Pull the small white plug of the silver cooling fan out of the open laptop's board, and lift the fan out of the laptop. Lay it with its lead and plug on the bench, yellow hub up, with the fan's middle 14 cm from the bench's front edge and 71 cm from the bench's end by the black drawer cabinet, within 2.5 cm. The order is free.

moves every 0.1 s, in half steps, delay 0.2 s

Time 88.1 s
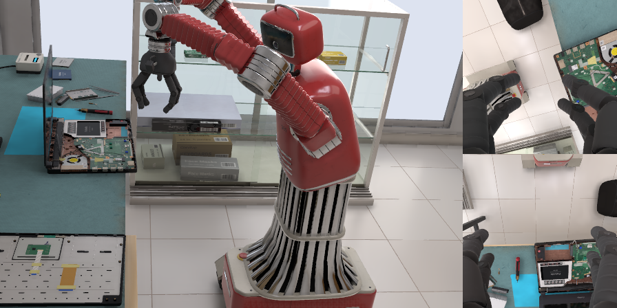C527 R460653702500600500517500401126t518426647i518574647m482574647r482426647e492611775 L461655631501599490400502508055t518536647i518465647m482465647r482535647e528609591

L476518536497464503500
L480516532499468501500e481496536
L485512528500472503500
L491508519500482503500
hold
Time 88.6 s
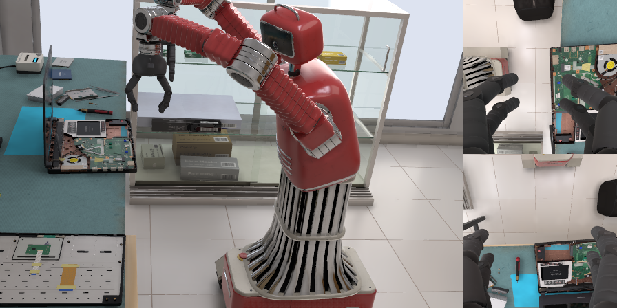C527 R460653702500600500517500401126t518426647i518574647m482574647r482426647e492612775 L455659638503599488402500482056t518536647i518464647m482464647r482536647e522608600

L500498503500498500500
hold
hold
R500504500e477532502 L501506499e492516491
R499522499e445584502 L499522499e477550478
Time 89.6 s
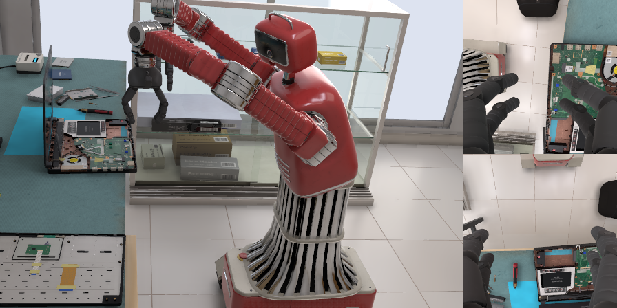C527 R459665702501600500517500401126t518426647i518574647m482574647r482426647e477639774 L454672640503599488402501478056t518536647i518464647m482464647r482536647e513626594

R504528502e487538501 L503528500e470578482
R508512500501500501500e493524498 L507512502499500501500e472568487
R507498502 L506498500e483542494
hold
hold
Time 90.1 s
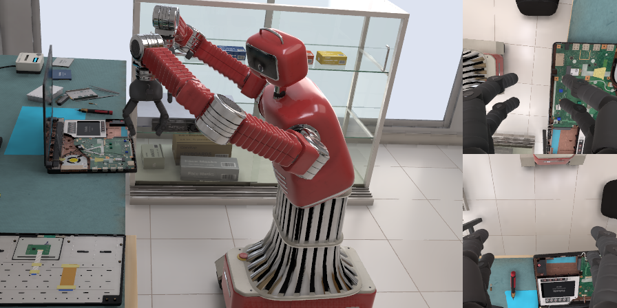C527 R459671702500600500516500401126t518426647i518574647m482574647r482426647e473649773 L454678639503599488402500478056t518536647i518464647m482464647r482536647e506644590

hold
L500504500
L501512501e506494497
R503498500499500501500 L503522503501500501500e509492495
L501532501e505502490
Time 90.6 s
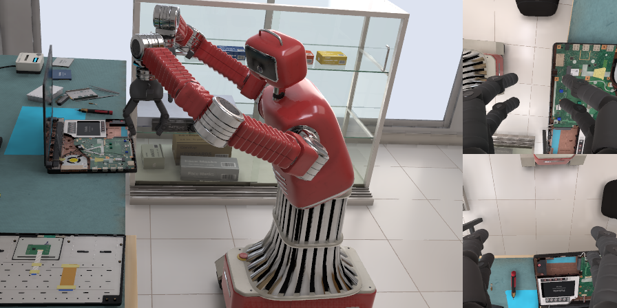C527 R460670702500600500516500401126t518426647i518574647m482574647r482426647e473649773 L454678640503599488402500478056t518536647i518464647m482464647r482536647e507644590

L500542503e498516489
L500544503e496516490
L503546503500498500500e495518491
L501538501e493520493
L501530501e496520490
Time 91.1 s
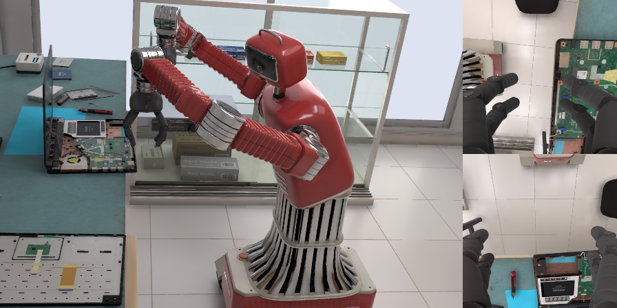C527 R460671702500600500516500401126t518426647i518574647m482574647r482426647e473649774 L454690640503599488403500477056t518536647i518464647m482464647r482536647e507646587

L500522500e497512494
L503514500
hold
hold
hold
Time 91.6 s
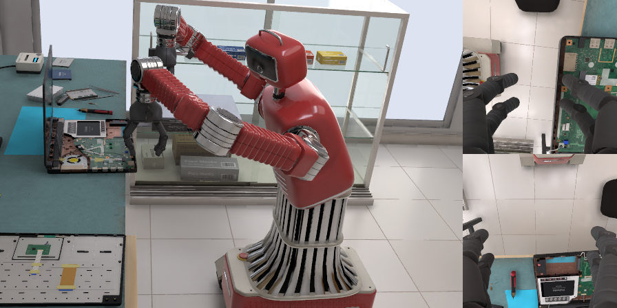C527 R460671702500600500516500401126t518426647i518574647m482574647r482426647e473649774 L454695640503599488403500477056t518536647i518464647m482464647r482536647e506649586

hold
hold
hold
L503494500
hold
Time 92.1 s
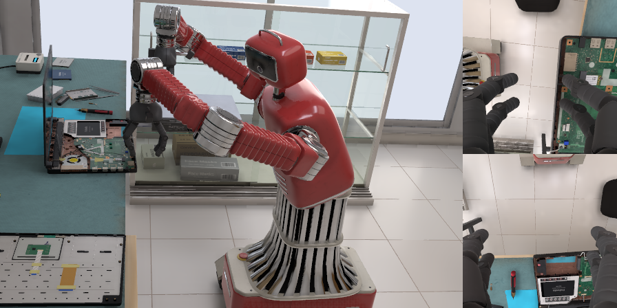C527 R460671702500600500516500401126t518426647i518574647m482574647r482426647e473649774 L454695640503599488403500477056t518536647i518464647m482464647r482536647e506649586

hold
hold
L500504500
L503508500
L504510502
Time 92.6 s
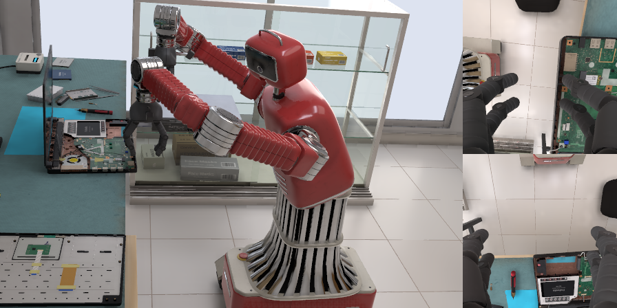C527 R460671702500600500516500401126t518426647i518574647m482574647r482426647e473649774 L454695640502599488403500477056t518536647i518464647m482464647r482536647e506649586

L507508502
L510504502
L513502502
L515502502
L515498502
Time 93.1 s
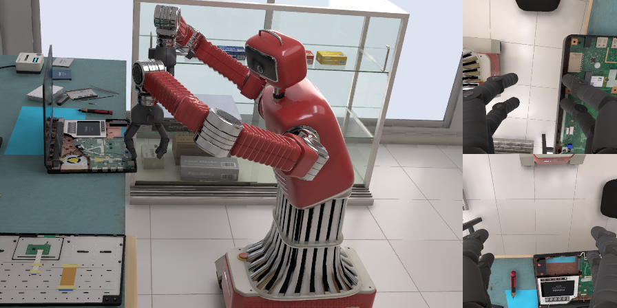C527 R460671702500600500516500401126t518426647i518574647m482574647r482426647e473649774 L456697641502599488403499477056t518536647i518464647m482464647r482537647e507649585

L517498504r500497500
L517500504r500495500
L520500504r500493500
L521500505500500497500r500490500
L521500505r500486499
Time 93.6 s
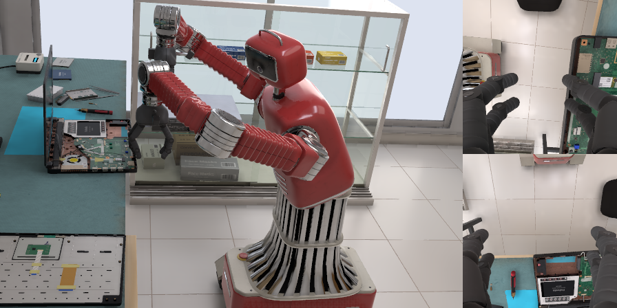C527 R460671702500600500516500401126t518426647i518574647m482574647r482426647e473649774 L459697641501599488403499477056t518536647i518464647m482464647r482545647e508649584

L520500504r500482499
L518500502r500477498
L515500502r500473498
Lr500469497
L511498501r500465497
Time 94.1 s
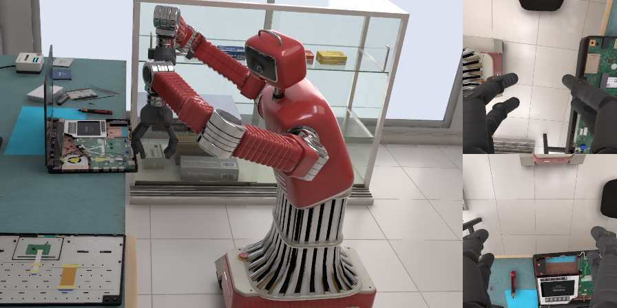C527 R460671702500600500516500401126t518426647i518574647m482574647r482426647e473649774 L462697642501599489403498476056t518536647i518464647m482464647r482553647e509649583

Lr500462495
Lr500460494
L511500501r500458493
Lr500458492
Lr500462491
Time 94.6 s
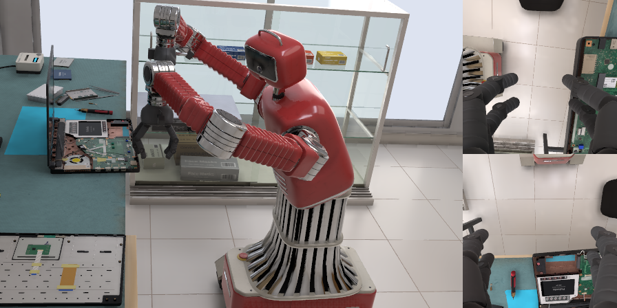C527 R460671702500600500516500401126t518426647i518574647m482574647r482426647e473649774 L462697642501599488403498476056t518536647i518464647m482464647r482543647e509649583

hold
Lr500473492
Lr500474492
Lr500475493
Lr500476493
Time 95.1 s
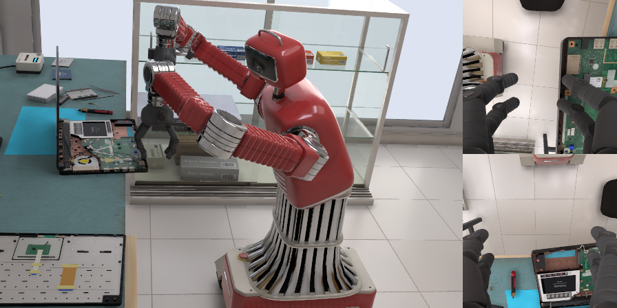C527 R460671702500600500516500401126t518426647i518574647m482574647r482426647e473649774 L462697642501599489403499476056t518536647i518464647m482464647r482532646e509649583

hold
L506490500499502499500r500477493
L501476499499502501500r500478494
L487456495498502507500
L464438490498500513500r500507502
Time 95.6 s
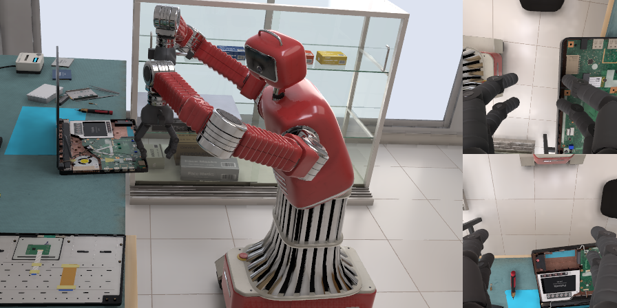C527 R460671702500600500516500401126t518426647i518574647m482574647r482426647e473649774 L462695642501599488403498476056t518536647i518464647m482464647r482519643e509648583

R500498500 L443440485496500517500r500520505
L433448483496500517500r500521505
L426460478496500517500r500514503
L420468478496500517500r500507501e490492522
L419480476495500518500e490492522
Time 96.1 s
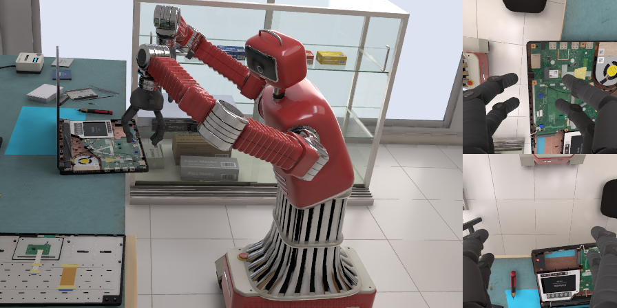C527 R460671702500600500516500401126t518426647i518574647m482574647r482426647e473649774 L448683638489598486404486477056t518536647i518464647m482464647r482533646e508644587

L419484479496500520500
L426492481496500520500
L432502481496500517500
L443508485496500514500
L453510486497500511500
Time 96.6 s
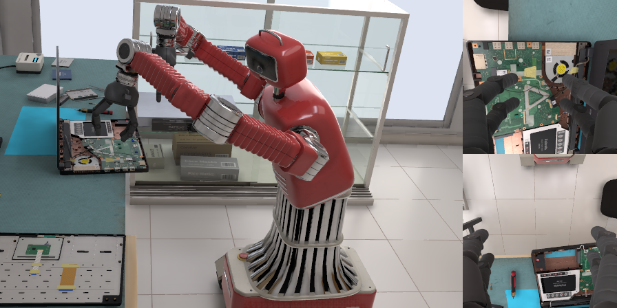C527 R460671702500600500516500401126t518426647i518574647m482574647r482426647e473649774 L426681632474595482407470477056t518536647i518464647m482464647r482536647e504644593

L474506492498500507500
L490502498
L500498500500500503500
hold
hold
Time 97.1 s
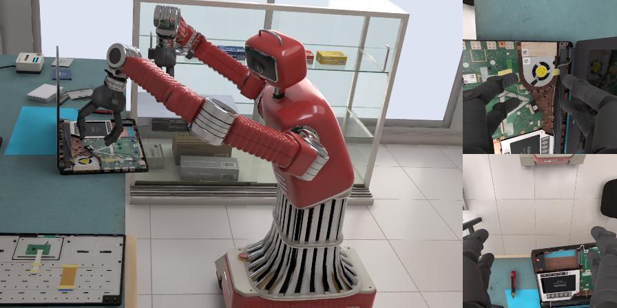C527 R460671702500600500516500401126t518426647i518574647m482574647r482426647e473649774 L420682631470594482409466478056t518536647i518464647m482464647r482536647e503646594

L494512497
L488526492
L485540492
L489538494
L494530497
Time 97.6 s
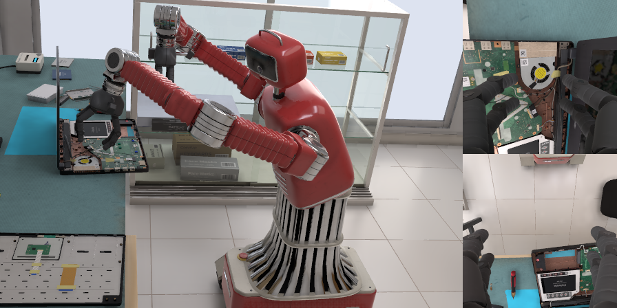C527 R459671702500600500516500401126t518426647i518574647m482574647r482426647e473649774 L418687629470594482409466478056t518536647i518464647m482464647r482536647e502648593

L499518499
hold
hold
hold
L500500500
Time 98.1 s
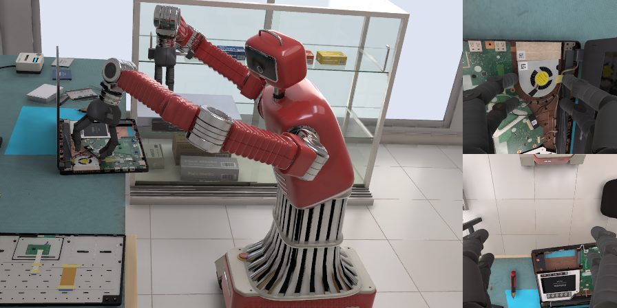C527 R460671702500600500516500401126t518426647i518574647m482574647r482426647e473649774 L417692629470593481409466478056t518536647i518464647m482464647r482536647e501651592

L500504500
L500506500
L503504500
hold
hold
hold
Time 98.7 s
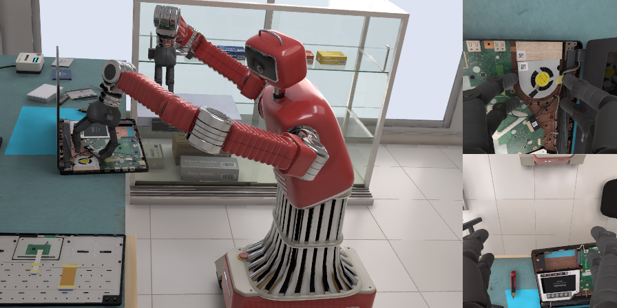C527 R460671702500600500516500401126t518426647i518574647m482574647r482426647e473649774 L417693629470593482409466478056t518536647i518464647m482465646r482536647e501651592

L497500500m500498500
L496500498
L493500498
L492500497m500498501
L492500497
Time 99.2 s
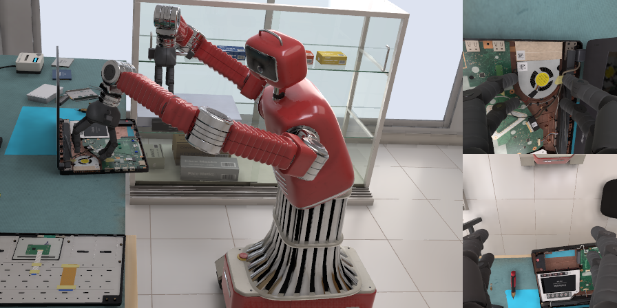C527 R460671702500600500516500401126t518426647i518574647m482574647r482426647e473649774 L417693629470594482409466478056t518536647i518464647m482464646r482536647e500652593

L492502497
L490502495m500502501
L490504495
L490504495m500506501
L490506495
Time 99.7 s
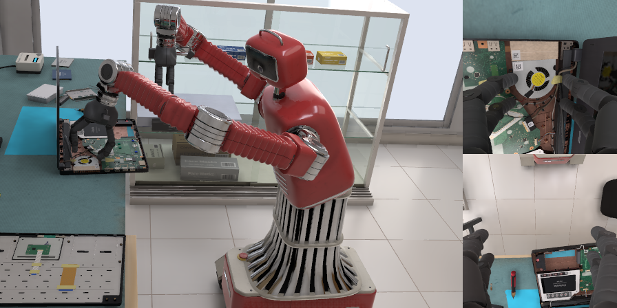C527 R460671702500600500516500401126t518426647i518574647m482574647r482426647e473649774 L415693628470594482408467478056t518536647i518464647m482458647r482536647e500652594

L490506495m500510500
L490506495m500512500
Lm500514500
Lm500516500
Lm500518499
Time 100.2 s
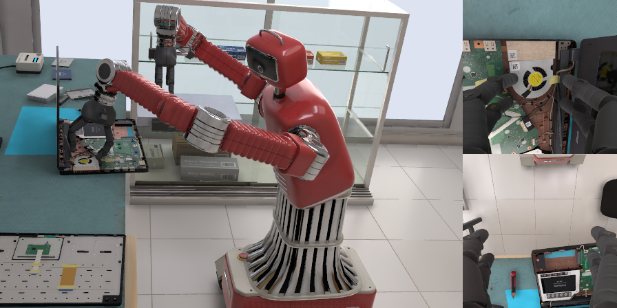C527 R460671702500600500516500401126t518426647i518574647m482574647r482426647e473649774 L414693628471594483408468478056t518536647i518464647m482455647r482536647e499652595

Lm500520499
Lm500522499
L490508495m500523498
L487510495m500525498
L485510495m500526497
L483510494m500528497
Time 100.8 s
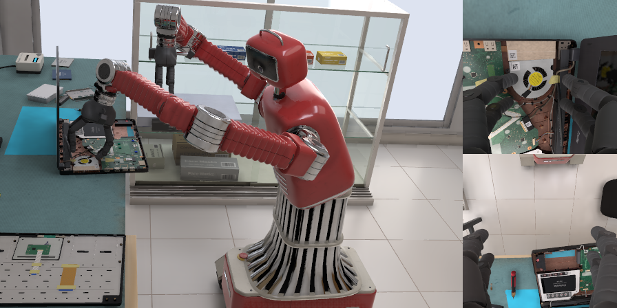C527 R460670702500600500516500401126t518426647i518574647m482574647r482426647e473649774 L414693628472594483408468478056t518536647i518464647m482455647r482536647e499652595

L483510494m500530496
L483510494m500533496
L483510494m500535495
Lm500537494
Lm500539493
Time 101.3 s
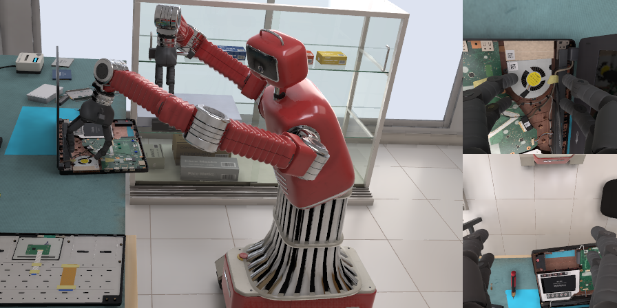C527 R460670702500600500516500401126t518426647i518574647m482574647r482426647e473649774 L413693628472595483407469479056t518536647i518464647m482453647r482536647e498652596

Lm500541493
Lm500543492
L485510492m500544491
L483510491m500543490
L481510491m500544489
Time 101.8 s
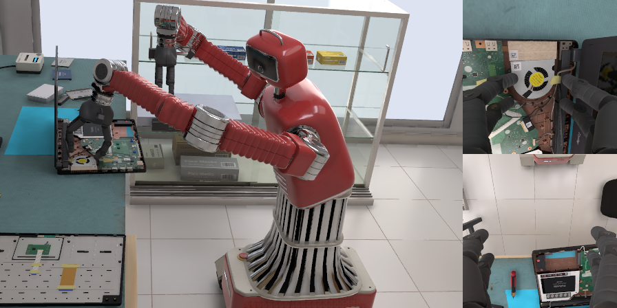C527 R460670702500600500516500401126t518426647i518574647m482574647r482426647e473649774 L413693628472595483407469479056t518536647i518464647m482457647r482536647e498653596

L478510490
Lm500545488
hold
Lm500547487
hold
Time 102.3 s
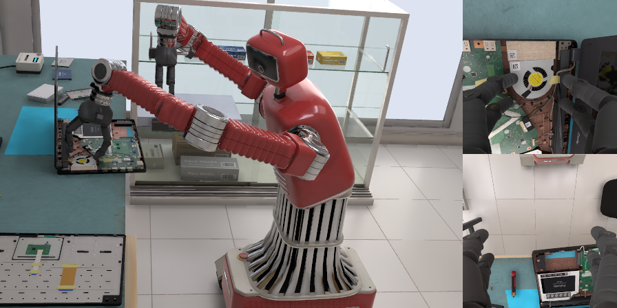C527 R460670702500600500516500401126t518426647i518574647m482574647r482426647e473649774 L413693628473595484407470479056t518536647i518464647m482455647r482536647e498653597

hold
L479512489
L476512489
L476512489m500547487
L475514487
L476514489
hold
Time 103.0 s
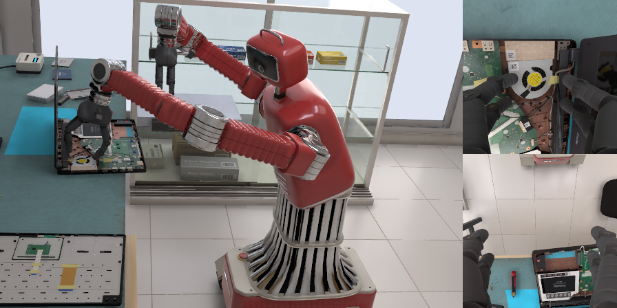C527 R460670702500600500516500401126t518426647i518574647m482574647r482426647e473649774 L412693628473595484407470479056t518536647i518464647m482453646r482536647e497653598

hold
hold
R487510474501504499500e504486486
R478522447501510499500e510466469
R472538428501514499500e506468454
R468548423500516500500
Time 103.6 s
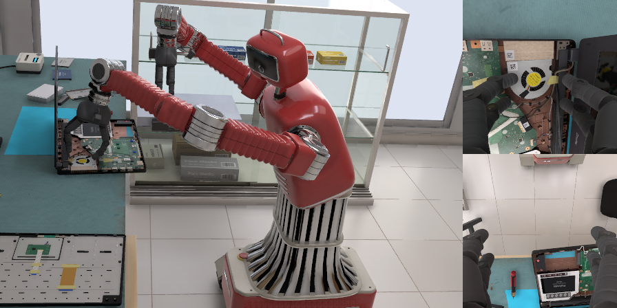C527 R458672697500600500514500401126t518426647i518574647m482574647r482426647e474646770 L412693628473595484407470479056t518536647i518464647m482452646r482536647e497653598

R468560426500516500500
R472568434500516500500
R480570451499516501500
R487566468499512501500e487526482
R492550485497508500500e492516497
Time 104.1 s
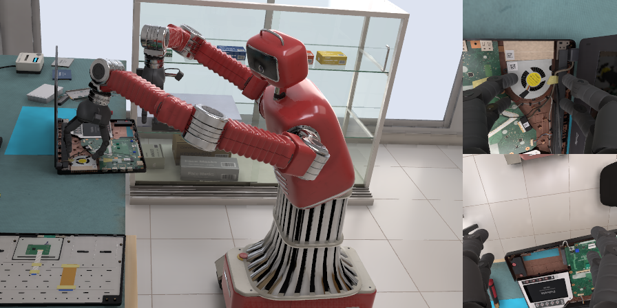C527 R453686681501600501501501400126t518426647i518574647m482574647r482426647e471649757 L412693628474595484407471479056t518536647i518464647m482452646r482536647e497653598

R495536494500506500500
R496526498
R499524499
R500516500
R501510501
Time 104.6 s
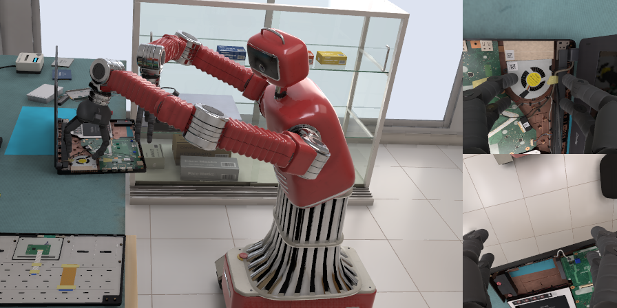C527 R452696678500600501494501400126t518426647i518574647m482574647r482426647e469652756 L412693628473595484407470479056t518536647i518464647m482452646r482536647e497653598

R504506502
R504504502
R503504500
hold
Rm500498501
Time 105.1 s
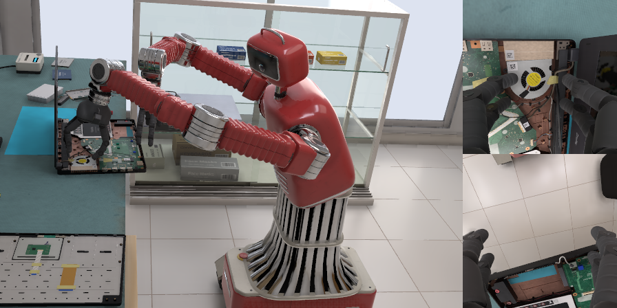C527 R453698679500600500494500400126t518426647i518574647m482575646r482426647e469653758 L412693628474595484407471479056t518536647i518464647m482452646r482536647e497653598

hold
Rm500497501
R501504499 L479512489
R503506500 L476512489
R506508500m500496502
